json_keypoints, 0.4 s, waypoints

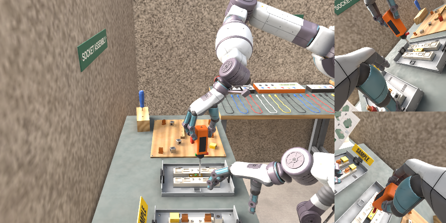R 657 153 1092, 3 -2 -100, 95 31 3, 36, tips 25 29 153, 33 86 155, 9 86 154. L 557 346 971, 32 -4 -95, -84 45 -30, 119, tips 21 14 152, 30 -130 154, 6 -130 154. Base. Camera 698 1068 1592, 9 -91 -41, -100 -9 -1
{"right": {"points": [653.3, 154.8, 1211.8, 630.3, 144.3, 1091.1, 683.9, 161.5, 1092.6], "thumb": [24.7, 29.2, 153.4], "index": [33.4, 86.3, 154.7], "middle": [9.0, 85.6, 154.4]}, "left": {"points": [519.4, 350.3, 1085.1, 498.7, 377.1, 950.6, 615.8, 314.7, 992.0], "thumb": [21.5, 13.6, 151.9], "index": [29.9, -129.6, 153.6], "middle": [5.8, -130.2, 154.5]}, "base": [0.0, 0.0, 0.000]}

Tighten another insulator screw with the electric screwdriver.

{"right": {"points": [650.5, 160.1, 1206.9, 634.5, 152.4, 1086.4, 674.8, 161.2, 1087.6], "thumb": [23.2, 47.6, 148.9], "index": [32.3, 76.7, 152.7], "middle": [8.5, 76.0, 151.0]}, "left": {"points": [519.1, 349.7, 1084.8, 498.2, 376.5, 950.3, 615.4, 314.1, 991.6], "middle": [5.8, -130.1, 154.5]}, "base": [0.1, -0.1, 0.000]}
